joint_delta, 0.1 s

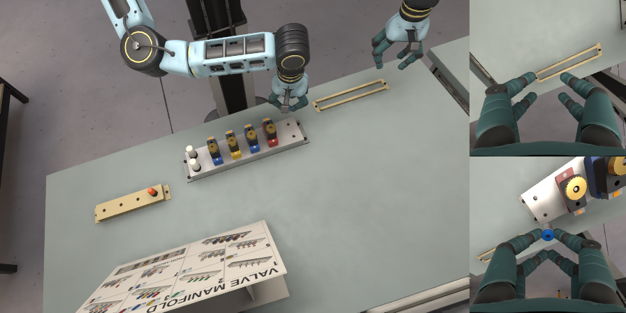R joints 62 1 -77 76 -112 93 10, 411 83 135, -14 6 -99, -48 -88 2, 12, tips 19 -14 130, 19 14 131, -19 6 128, -19 -5 128. L joints 96 79 -110 112 -95 76 -83, 414 363 171, 0 0 -100, -45 -89 0, 35, tips 18 26 131, 19 -26 131, -19 -26 131, -19 26 131. Torso joints 842. Base. Camera 834 -110 763, -45 1 -89, 29 95 -14

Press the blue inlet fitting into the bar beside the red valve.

R468482473453470441496488t500511495i500480491m500491496r500509495 L500499500500500500501501t500500500i500499500m500500500r500500500 B500500500
